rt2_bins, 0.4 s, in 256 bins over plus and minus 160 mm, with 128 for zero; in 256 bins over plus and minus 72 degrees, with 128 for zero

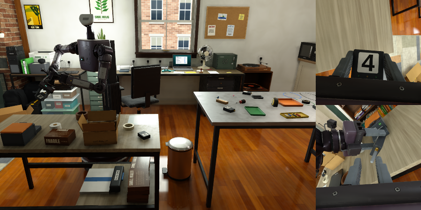R 438 -126 232, 57 77 -29, 52 -61 -59, 26. L 554 -17 164, 61 -20 -76, 41 -74 53, 54. Base. Camera 1158 1778 710, -70 -63 -34, -67 74 1

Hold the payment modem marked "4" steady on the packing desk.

0 138 122 140 164 183 109 194 121 124 151 110 131 164 152 128 128 128
